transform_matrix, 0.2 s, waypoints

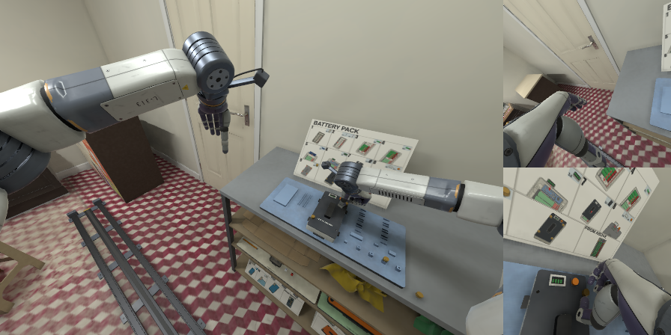R 502 -501 41, -1 1 -100, 24 -97 -1, 13, tips 17 27 107, 18 67 107, 7 44 74, -10 40 63, -21 40 56. L 589 -40 341, 0 0 -100, -100 0 0, 96, tips 15 12 123, 21 -106 124, 4 -106 125, -13 -107 122, -28 -104 102. Base. Camera 136 -20 560, 79 -18 -58, -23 -97 0
right matrix: 0.971 0.240 -0.006 0.502 0.240 -0.971 0.007 -0.501 -0.004 -0.008 -1.000 0.041; gripper: 0.013; thumb: 0.017 0.027 0.107; index: 0.018 0.067 0.107; middle: 0.007 0.044 0.074; ring: -0.010 0.040 0.063; little: -0.021 0.040 0.056
left matrix: 0.000 -1.000 0.000 0.589 -1.000 0.000 0.000 -0.040 0.000 0.000 -1.000 0.341; gripper: 0.096; thumb: 0.015 0.012 0.123; index: 0.021 -0.106 0.124; middle: 0.004 -0.106 0.125; ring: -0.013 -0.107 0.122; little: -0.028 -0.104 0.102
base: 0.000 0.000 0.000

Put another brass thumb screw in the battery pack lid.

right matrix: 0.968 0.250 -0.005 0.502 0.250 -0.968 0.006 -0.501 -0.003 -0.007 -1.000 0.051; gripper: 0.014; index: 0.018 0.067 0.108; ring: -0.010 0.040 0.066; little: -0.022 0.039 0.058
base: 0.000 0.000 -0.001
